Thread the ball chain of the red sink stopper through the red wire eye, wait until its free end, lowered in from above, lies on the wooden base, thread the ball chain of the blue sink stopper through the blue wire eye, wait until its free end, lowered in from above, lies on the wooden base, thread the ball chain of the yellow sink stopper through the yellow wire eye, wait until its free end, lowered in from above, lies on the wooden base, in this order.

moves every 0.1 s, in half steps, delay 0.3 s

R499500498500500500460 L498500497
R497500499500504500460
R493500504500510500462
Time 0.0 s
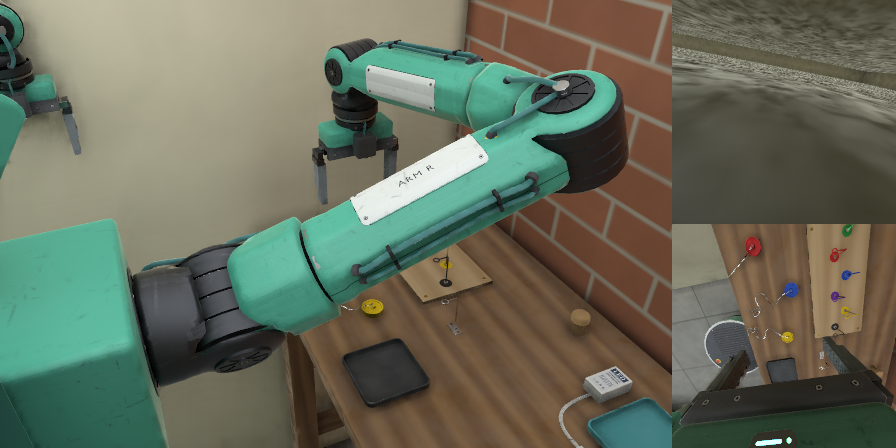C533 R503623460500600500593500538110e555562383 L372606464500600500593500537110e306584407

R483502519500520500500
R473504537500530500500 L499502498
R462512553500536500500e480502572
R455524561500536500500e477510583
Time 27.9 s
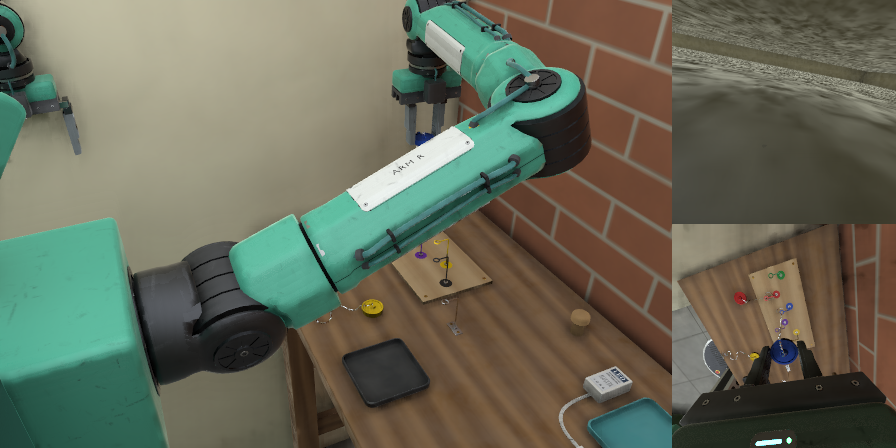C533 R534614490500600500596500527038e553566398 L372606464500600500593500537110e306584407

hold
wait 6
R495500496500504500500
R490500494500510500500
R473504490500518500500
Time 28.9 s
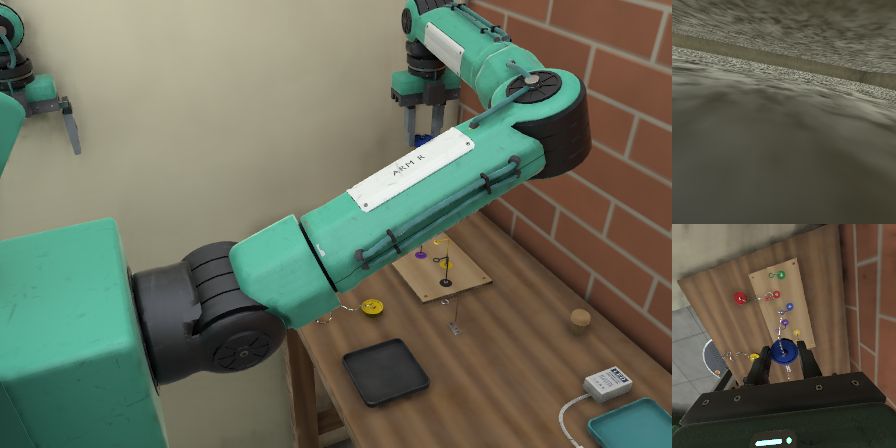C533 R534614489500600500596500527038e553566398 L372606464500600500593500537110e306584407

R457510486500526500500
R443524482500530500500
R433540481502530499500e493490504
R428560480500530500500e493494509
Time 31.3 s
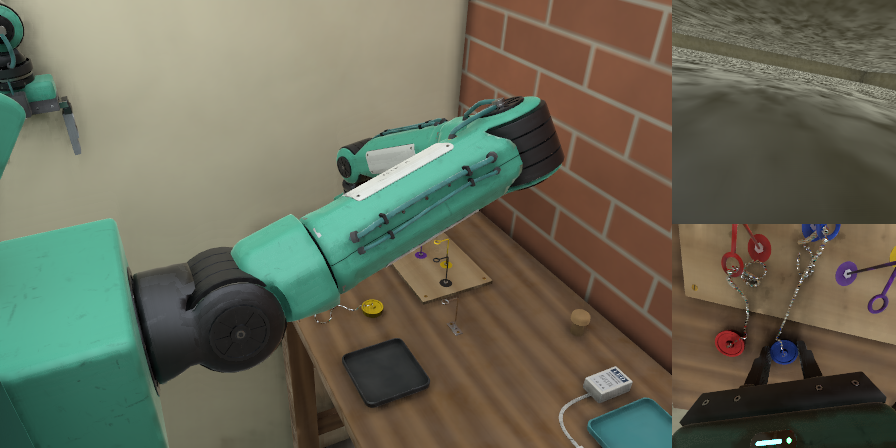C533 R506674483500600500572500430038e551579412 L372606464500600500593500537110e306584407

hold
R499500498500500500526
hold
hold
hold
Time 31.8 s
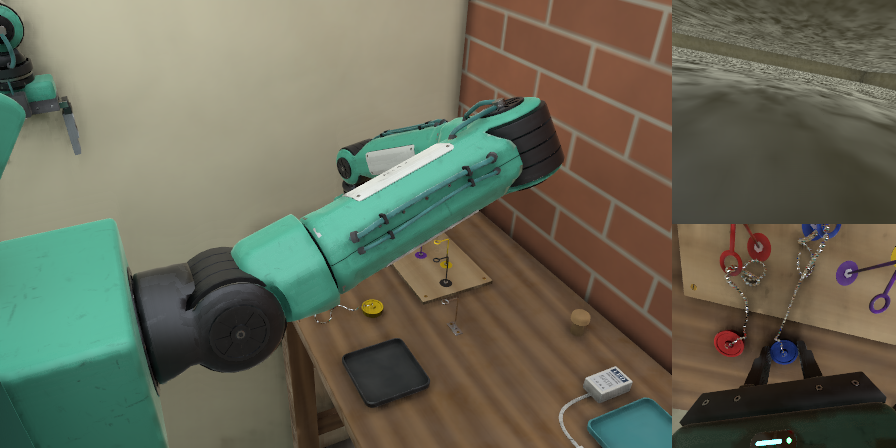C533 R506674483500600500572500431038e551579412 L372606464500600500593500537110e306584407

R501498497
R499492498
R499480498
R500454496500508500500
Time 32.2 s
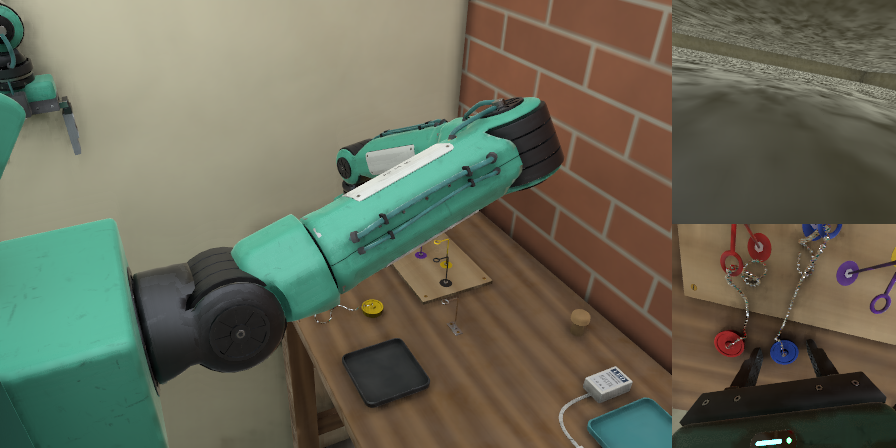C533 R506674483500600500572500431064e551579412 L372606464500600500593500537110e306584407

R500432493500518500500
R499428482500526500500
R500442465500532500500
R504466444500534500500
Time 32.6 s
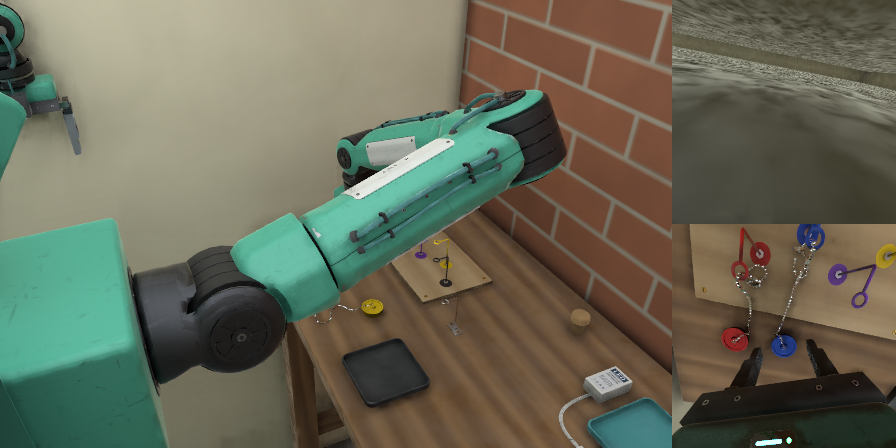C533 R506667483500600500569500428064e551576411 L372606464500600500593500537110e306584407

R505486425499534498500
R505496414499534498500e488434449
R503498410500532500500e485434446
R504502409500534500500
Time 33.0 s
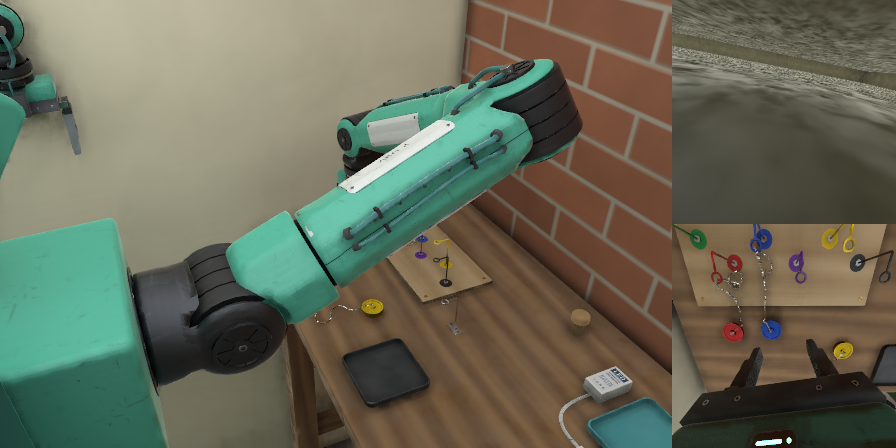C533 R507657474500600500551500414064e550565403 L372606464500600500593500537110e306584407

R505506411500534500500
R504514421500534500500
R503518433498532501500
R501514458498524501500
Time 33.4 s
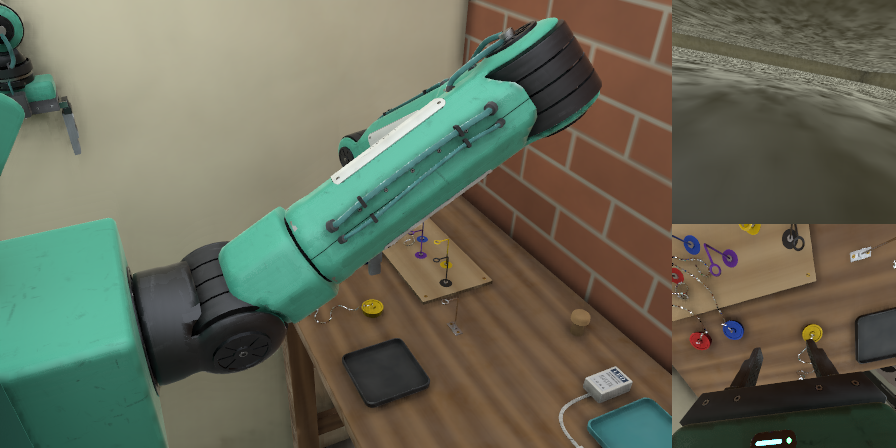C533 R508657456500600500528500404064e548551391 L372606464500600500593500537110e306584407

R499508479500516500500
R499504491
R499504494
R500502496
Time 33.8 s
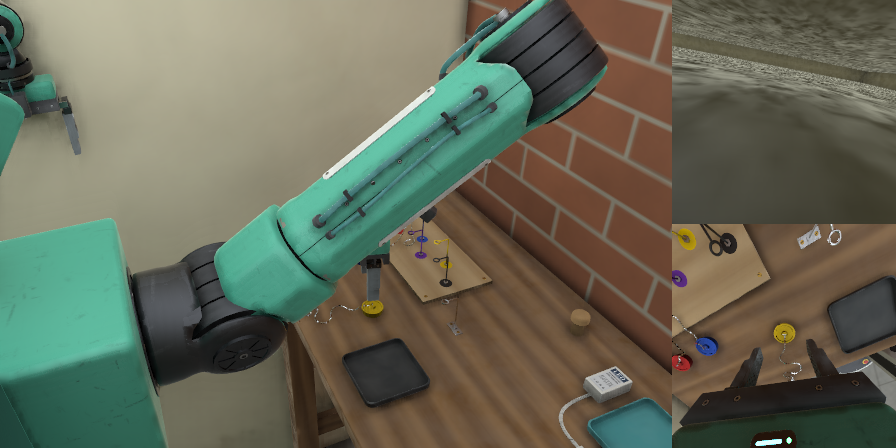C533 R508660444500600500507500400064e545544385 L372606464500600500593500537110e306584407

hold
hold
R501512497
R503526498500500500492
R505548497
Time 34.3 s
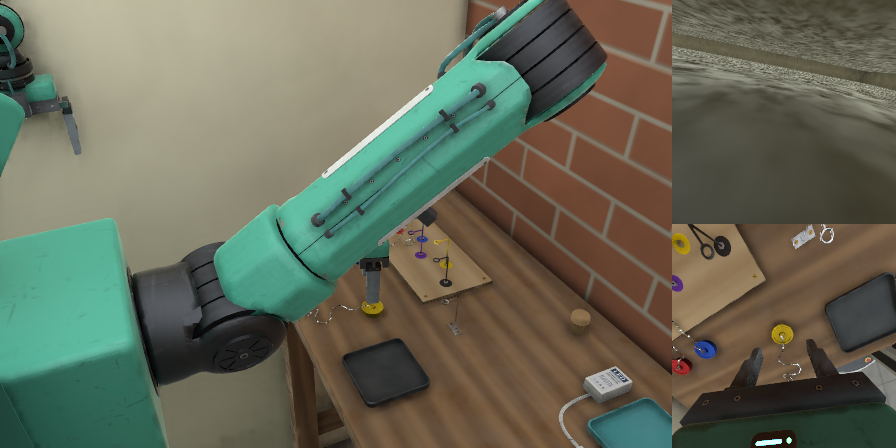C533 R508661444500600500505500400064e544544385 L372606464500600500593500537110e306584407

R503564498
R501556497
R501536497
hold
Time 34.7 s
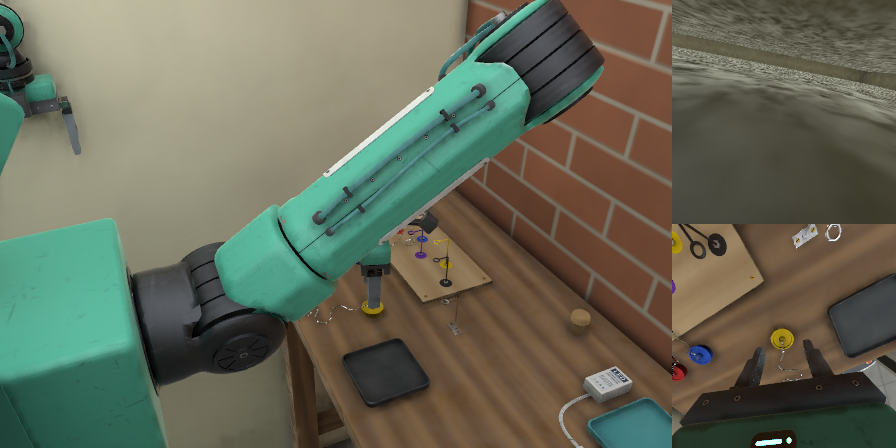C533 R509666443500600500505500400056e545546388 L372606464500600500593500537110e306584407

R498504497
R499500498
R499502498500500500476
hold
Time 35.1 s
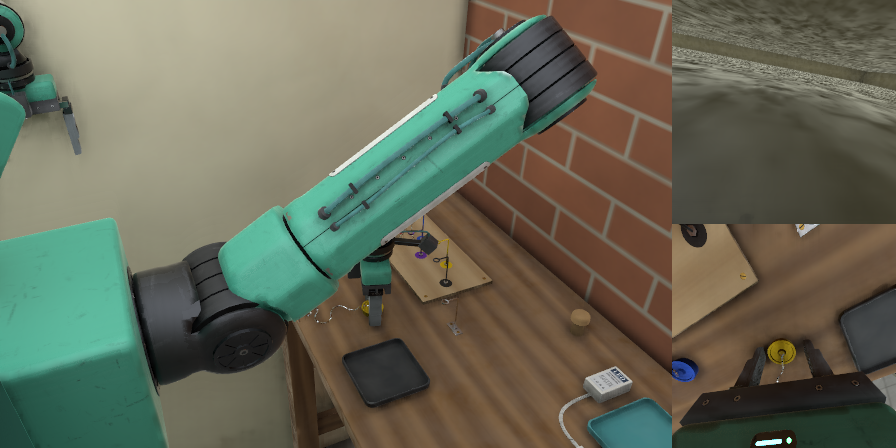C533 R509674443500600500505500400056e547551393 L372606464500600500593500537110e306584407

R499500498
hold
hold
R499500498500500500493
